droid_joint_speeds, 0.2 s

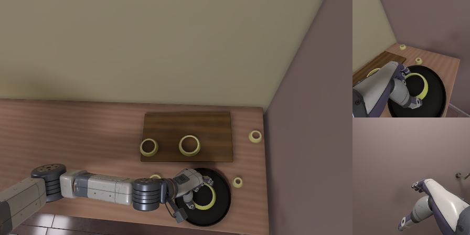R joints 33 11 -14 142 21 -79 97, 500 -62 483, 45 89 -8, 89 -44 8, 96, tips 15 -12 123, 21 106 124, 4 106 125, -13 107 122, -28 104 102. L joints -13 30 18 110 11 -66 69, 467 490 43, 37 -18 -91, -45 -89 -1, 51, tips 15 -2 125, 15 -92 125, 6 -44 66, -10 -41 59, -21 -41 54. Torso joints 762. Camera 499 398 858, -20 37 -91, 96 26 -11

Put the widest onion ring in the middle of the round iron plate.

[0.00, 0.00, 0.00, 0.00, 0.00, -0.01, 0.00, 0.00, 0.000, 0.000, 0.000, 0.000, 0.000, 0.000, 0.000, 0.000, 0.000, 0.000, 0.000, 0.000, 0.000, 0.000, 0.000, -0.02, -0.08, -0.05, -0.15, -0.09, 0.20, -0.01, 0.62, 0.000, 0.000, 0.000, 0.000, 0.000, 0.000, 0.000, 0.000, 0.000, 0.000, 0.000, 0.000, 0.000, 0.000, 0.000, 0.000]
